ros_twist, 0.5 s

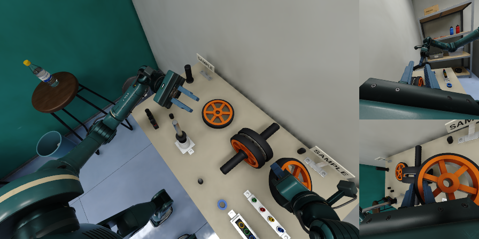R 588 -89 196, 37 58 -73, 24 -81 -53, 20. L 507 200 314, 19 -98 8, -87 -21 -45, 27. Base. Camera 379 -30 748, 14 43 -89, 79 -59 -16

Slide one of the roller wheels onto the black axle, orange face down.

right_twist: {linear: {x: -0.041, y: 0.129, z: 0.160}, angular: {x: 0.65, y: 0.34, z: 0.02}}
right_gripper: {position: 0.000}
left_twist: {linear: {x: 0.049, y: -0.015, z: 0.017}, angular: {x: -0.70, y: -0.16, z: 0.06}}
left_gripper: {position: 0.027}
cmd_vel: {linear: {x: 0.000, y: 0.000}, angular: {z: 0.000}}
